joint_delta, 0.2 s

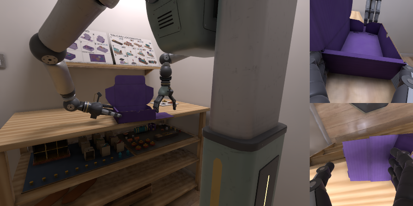R joints 81 41 -106 106 -71 -12 75, 459 -207 850, -1 -1 -100, 20 98 -1, 116, tips 0 -68 144, 23 66 146, 0 66 147, -23 66 147. L joints 57 30 -93 49 -42 63 109, 544 90 843, -16 -94 -30, -99 15 6, 126, tips 0 85 139, 23 -76 144, 0 -77 145, -23 -77 145. Torso joints 799. Base. Camera -278 398 1059, 80 -57 -18, -58 -82 1

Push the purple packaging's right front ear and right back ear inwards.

R493455510481492500527501t500500500i500500500m500500500r500500500 L500499500499499500502500t500477509i500508503m500515505r500518506 B500500500
